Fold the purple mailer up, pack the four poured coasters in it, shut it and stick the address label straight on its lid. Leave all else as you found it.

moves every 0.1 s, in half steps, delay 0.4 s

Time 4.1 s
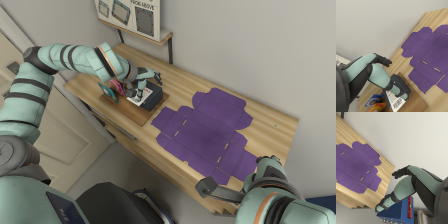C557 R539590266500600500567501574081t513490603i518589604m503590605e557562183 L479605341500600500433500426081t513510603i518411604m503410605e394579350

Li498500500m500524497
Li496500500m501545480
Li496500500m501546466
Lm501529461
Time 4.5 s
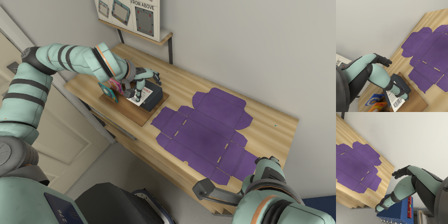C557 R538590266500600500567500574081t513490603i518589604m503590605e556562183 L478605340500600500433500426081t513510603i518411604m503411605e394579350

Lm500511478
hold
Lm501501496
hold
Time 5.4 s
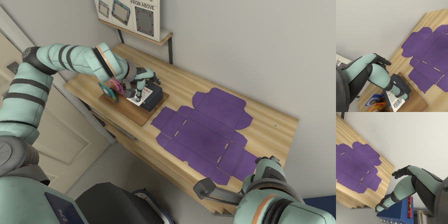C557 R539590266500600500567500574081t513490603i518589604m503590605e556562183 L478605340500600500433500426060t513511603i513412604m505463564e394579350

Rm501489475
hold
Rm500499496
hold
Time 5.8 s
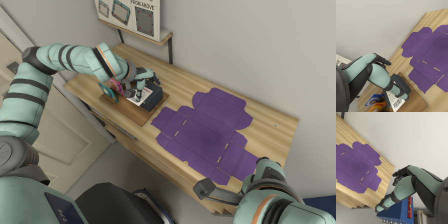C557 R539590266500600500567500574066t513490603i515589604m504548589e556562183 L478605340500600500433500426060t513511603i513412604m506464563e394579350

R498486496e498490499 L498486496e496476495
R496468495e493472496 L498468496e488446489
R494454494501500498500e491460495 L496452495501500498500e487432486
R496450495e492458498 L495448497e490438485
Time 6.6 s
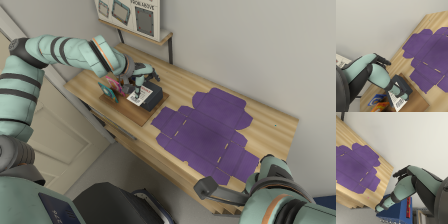C557 R538584265500600500567500574060t513489603i513588604m505537562e555556182 L478599340500600500433500426060t513511603i513412604m506464563e392569348

R500478500e496464495 L498478499e499460493
R498492499499500502500 L498492499499500502500e502480497
hold
R500500500500500500500 L500500500500500500500
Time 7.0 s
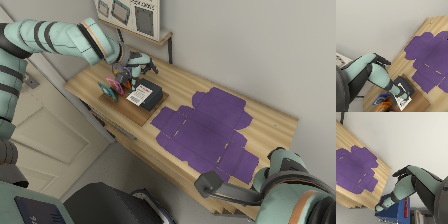C557 R538575266500600500567500574060t513489603i513588604m505537562e553547182 L478590340501600500433501426060t513511603i513412604m506464563e391557345

hold
hold
hold
R495498501502500504500
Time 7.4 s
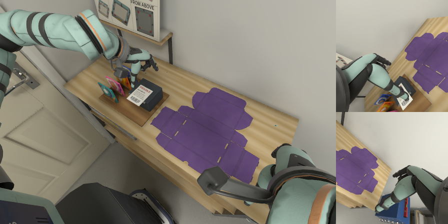C557 R538573265499600499567501574060t513489603i513588604m505537562e553543181 L478588340500600500433499426060t513511603i513412604m506464563e391552344

R488504516504498514500
R481512533505498528500
R474516550510498543500e511524529
R465518565514500556500e513532533 L498498499
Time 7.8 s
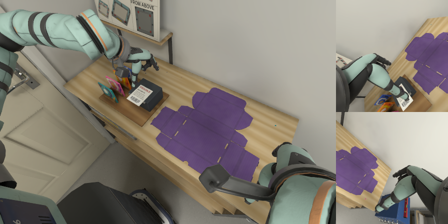C557 R539573266500600500567501574060t513489603i513588604m505537562e553543181 L478588340500600500433500426060t513511603i513412604m506464563e390552344

R458514577519506571500e515544543
R458506589524512587500e516562544
R468494601526520604500e514578552
R492484611527532619500e511596550
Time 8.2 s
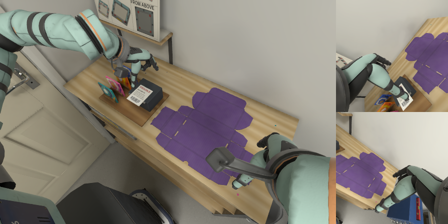C557 R534576273479598504565511575060t513489603i513588604m505537562e555547186 L478588340500600500433500426060t513511603i513412604m506464563e391552344

R531480615528548633500e504608546
R587492614525564646500e494622538
R650522600520578654500e482630531
R708584571514592662500e469640522
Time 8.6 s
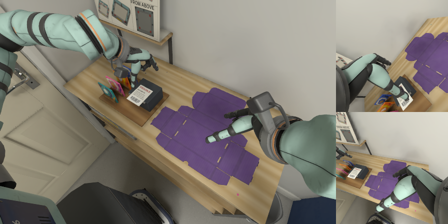C557 R524576297419553525552544573060t513489603i513588604m505537562e558564199 L478588340500600500433500426060t513511603i513412604m506464563e390552344

R713600539512592668500e459630523
R654534521527572674500
R597484512543552679500
R569490500550536678500
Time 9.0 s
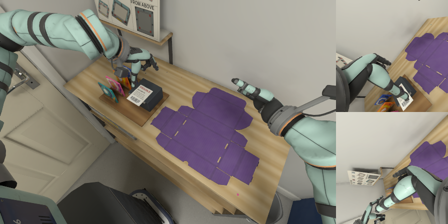C557 R543573320430466562522572565060t513489603i513588604m505537562e557584205 L478588340500600500433500426060t513511603i513412604m506464563e390552344

R548504493552526668500e452546551
R529516489551518653500e457534547
R520548486547516644500e457534540
R511620481531520644500e453542531
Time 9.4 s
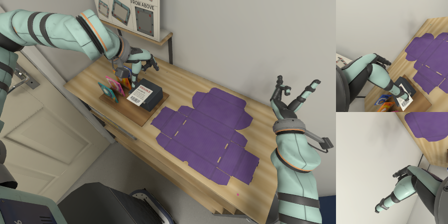C557 R583582327547436561466551579060t513489603i513588604m505537562e548606212 L478588340500600500433500426060t513511603i513412604m506464563e390552344

R494672478515522640500e450546520
R470674476508520624500e453540514
R455644479503518603500e460532509
R450608483500514581500e470522508
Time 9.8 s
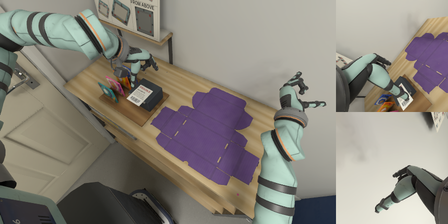C557 R593591325592513538467469589060t513489603i513588604m505537562e539615221 L478588340500600500433500426060t513511603i513412604m506464563e390552344

R460572486498510556500
R475538491500506532500
R489512496499502513500
R497500498
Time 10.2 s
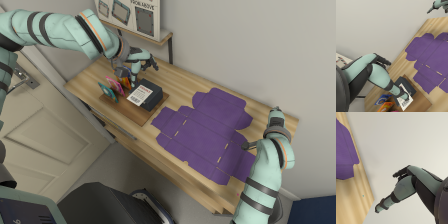C557 R586630320548582531522455587060t513489603i513588604m505537562e528624224 L478588340500600500433500426060t513511603i513412604m506464563e390552344

hold
hold
hold
hold
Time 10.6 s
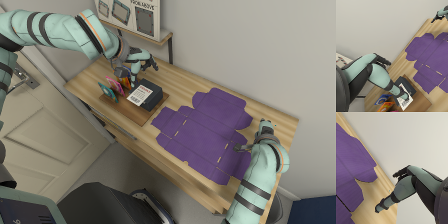C557 R579642318524593528538464585060t513489603i513588604m505537562e525627224 L478588340500600500433500426060t513511603i513412604m506464563e390552344

R499494497
R499492497
R498492496
hold
R499496497
hold
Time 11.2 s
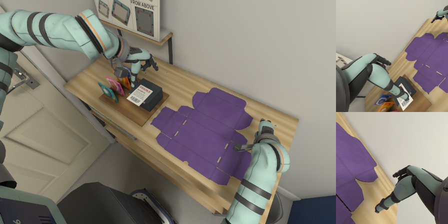C557 R579642318524593528538465586060t513489603i513588604m505537562e525627224 L478588340500600500433500426060t513511603i513412604m506464563e390552344

L502502501
L518532513506504497500
L536562525513508494500
L544574532515510490500
L545578535515510490500
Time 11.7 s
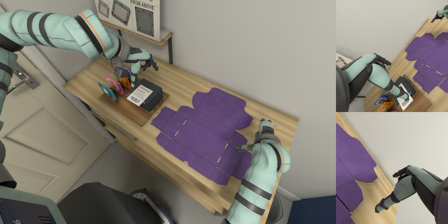C557 R579641318524593528538465586060t513489603i513588604m505537562e525627224 L478588340500600500433500426060t513511603i513412604m506464563e390552344

L543578534517508491500
L544578532517508491500
L544578532517510491500
L543578534517510491500
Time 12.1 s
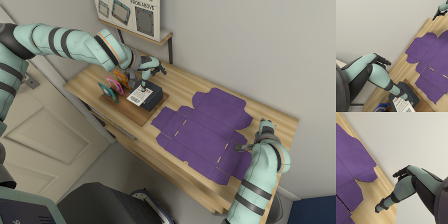C557 R579641318524593528538465586060t513489603i513588604m505537562e525627224 L485600346504600507430508429060t513511603i513412604m506464563e394561346

L543576534516510488500
L544578532516510488500e529558489
L544578532517510491500
L540572530517508491500
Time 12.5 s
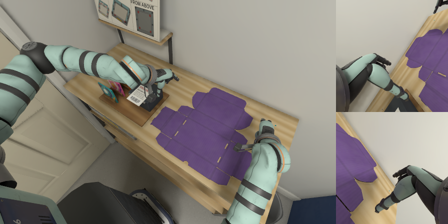C557 R579641318524593528538464586060t513489603i513588604m505537562e525627224 L495618354511598518426520436060t513511603i513412604m506464563e399575346

R499498497 L522544517510506494500
L505512503504502498500
L498498499
hold
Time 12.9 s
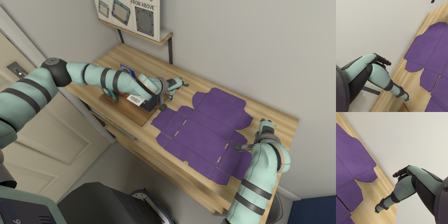C557 R579641318524593528538465586060t513489603i513588604m505537562e525627224 L506635362519594528423532445060t513511603i513412604m506464563e406588344

hold
hold
L501494498
hold
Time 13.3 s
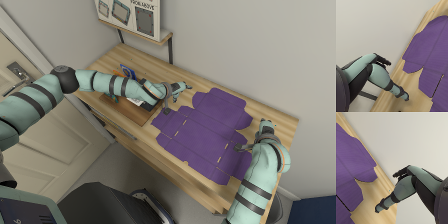C557 R579641318524593528538464586060t513489603i513588604m505537562e525627224 L509641365522592531422536448060t513511603i513412604m506464563e408592343

L499494497
hold
hold
hold
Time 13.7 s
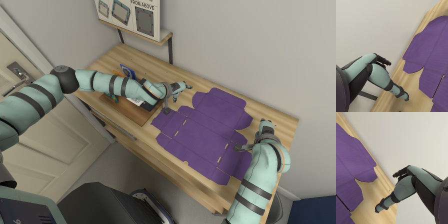C557 R580641318524593528538465586060t513489603i513588604m505537562e525627224 L509641365522592531423536448060t513511603i513412604m506464563e408592343

Le500516496
L499496497e495550485
Le493576473
Le497584464
L499498497e504584456
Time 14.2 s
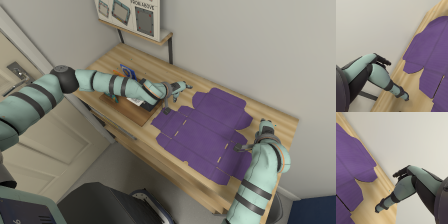C557 R579641318524593528538464586060t513489603i513588604m505537562e525627224 L509641365522592532423536448060t513511603i513412604m506464563e408592343

Le511582449
Le518578441
Le526572434
Le533564429
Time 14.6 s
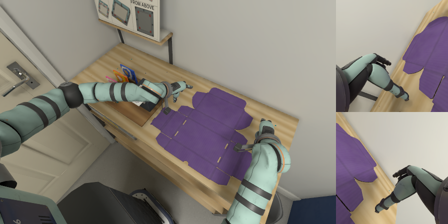C557 R579641318524593528538465586060t513489603i513588604m505537562e525627224 L509640365522593531422536448060t513511603i513412604m506464563e406606338

L498496499e540556426
Le538540437
hold
hold
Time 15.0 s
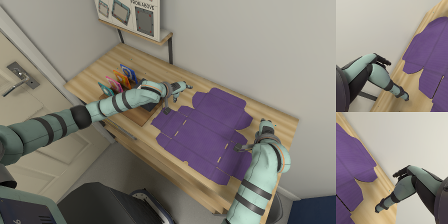C557 R580641318524593528538464586060t513489603i513588604m505537562e525627224 L509641365522593531422536448060t513511603i513412604m506464563e410624325

L498496499
hold
hold
R499514497 L499514497
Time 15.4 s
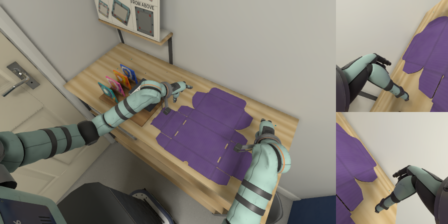C557 R580641318524593528538464586060t513489603i513588604m505537562e525627224 L509641365522593531423536448060t513511603i513412604m506464563e416632313

R499536497 L500536496
R499544497 L500542496
R499540497 L499540497
R499530497 L498532499
